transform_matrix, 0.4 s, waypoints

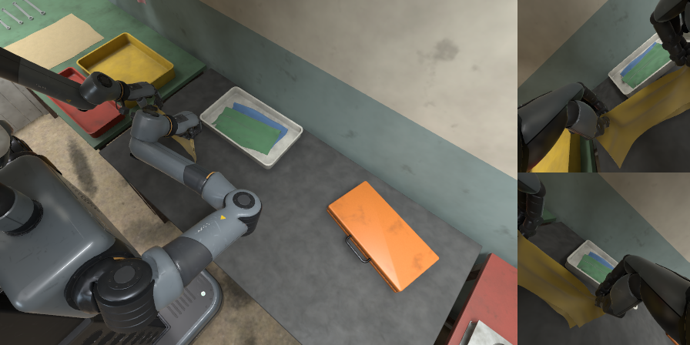R 486 141 159, 11 0 -99, 99 2 11, 0, tips 17 33 123, 23 46 123, 6 42 122, -14 43 57. L 472 322 158, 10 0 -100, -100 -1 -10, 0, tips 19 -47 119, 25 -60 125, 6 -54 123, -14 -43 56. Base. Camera 194 -430 977, 36 32 -88, 67 -74 0
right matrix: -0.017 0.994 0.109 0.486 1.000 0.017 -0.002 0.141 -0.004 0.108 -0.994 0.159; gripper: 0.000; thumb: 0.017 0.033 0.123; index: 0.023 0.046 0.123; middle: 0.006 0.042 0.122; ring: -0.014 0.043 0.057
left matrix: 0.007 -0.995 0.096 0.472 -1.000 -0.007 0.001 0.322 -0.001 -0.096 -0.995 0.158; gripper: 0.000; thumb: 0.019 -0.047 0.119; index: 0.025 -0.060 0.125; middle: 0.006 -0.054 0.123; ring: -0.014 -0.043 0.056
base: 0.000 0.000 0.000

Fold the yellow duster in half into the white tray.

right matrix: -0.015 0.994 0.108 0.503 1.000 0.016 -0.005 0.104 -0.006 0.108 -0.994 0.163; thumb: 0.020 0.063 0.110; index: 0.022 0.031 0.116; middle: 0.006 0.033 0.116; ring: -0.013 0.042 0.057
left matrix: 0.006 -0.995 0.098 0.488 -1.000 -0.006 0.001 0.285 -0.001 -0.098 -0.995 0.162; thumb: 0.021 -0.066 0.109; index: 0.024 -0.043 0.118; middle: 0.006 -0.043 0.117; ring: -0.013 -0.042 0.056
